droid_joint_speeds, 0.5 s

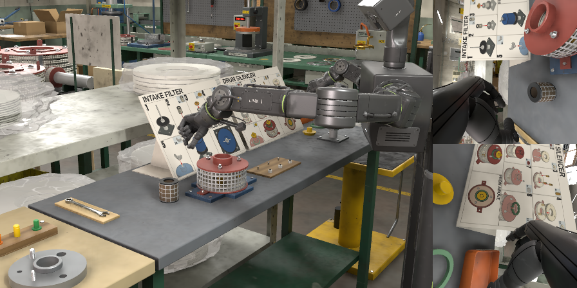R joints 126 130 -99 89 86 -62 -74, 241 -735 126, 18 -55 -82, 96 29 2, 60, tips 13 -10 103, 13 87 104, 6 36 62, -8 34 56, -17 33 50. L joints 106 56 -107 93 89 -38 -37, 638 257 183, 52 25 -82, -42 91 0, 11, tips 15 -23 90, 15 -56 92, 6 -37 62, -8 -34 56, -18 -33 50. Torso joints 643. Base. Camera 388 1690 614, 11 -95 -28, -99 -12 1

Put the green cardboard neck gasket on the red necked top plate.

[0.09, 0.10, -0.17, -0.16, 0.03, 0.14, -0.26, 0.26, 0.000, 0.000, 0.000, 0.000, 0.000, 0.000, 0.000, 0.000, 0.000, 0.000, 0.000, 0.000, 0.000, 0.000, 0.000, 0.00, 0.00, 0.00, 0.00, 0.00, 0.00, 0.00, 0.87, 0.000, 0.000, 0.000, 0.000, 0.000, 0.000, 0.000, 0.000, 0.000, 0.000, 0.000, 0.000, 0.000, 0.000, 0.000, 0.002, 0.000, 0.000, 0.000]
